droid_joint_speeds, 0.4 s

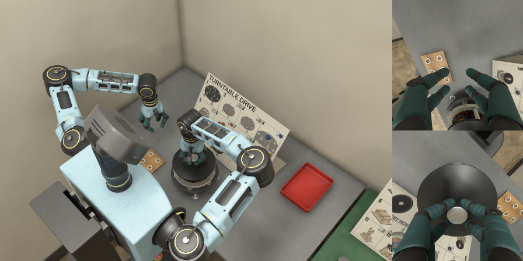R joints 100 4 -105 95 -81 75 141, 380 68 147, 0 -1 -100, -62 79 -1, 7, tips 19 -11 130, 19 12 130, -19 12 130, -19 -13 130. L joints 115 75 -122 123 91 -80 -149, 393 299 150, 0 0 -100, 97 -26 0, 29, tips 18 22 131, 19 -23 131, -19 -22 131, -19 22 131. Torso joints 671. Base. Camera -137 -506 1310, 42 45 -79, 69 -72 -4

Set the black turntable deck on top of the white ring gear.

[0.00, 0.00, -0.01, 0.00, -0.01, -0.01, 0.00, 1.00, 0.000, 0.000, 0.000, 0.000, 0.002, 0.000, 0.000, 0.000, 0.000, 0.000, 0.000, 0.000, 0.00, 0.00, 0.00, 0.00, 0.00, 0.00, 0.00, 0.74, 0.000, 0.000, 0.000, 0.000, 0.000, 0.000, 0.000, 0.000, 0.000, 0.000, 0.000, 0.000, 0.000, 0.000, 0.000, 0.000]
